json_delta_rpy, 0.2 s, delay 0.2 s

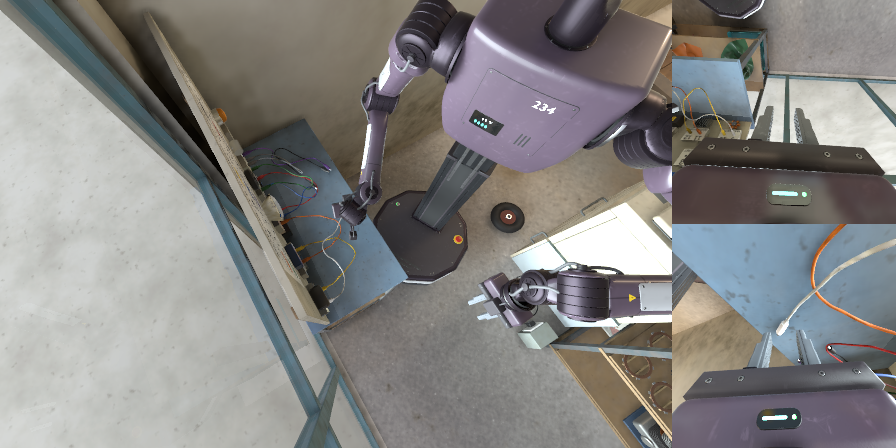R 275 -291 43, -34 -34 -88, 71 -71 0, 35. L 407 198 284, 26 -14 -96, 48 88 0, 30. Base. Camera 632 -44 1125, -24 -21 -95, -56 83 -4

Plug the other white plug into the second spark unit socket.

{"right": {"position": {"x": -0.8, "y": -1.0, "z": -9.6}}}
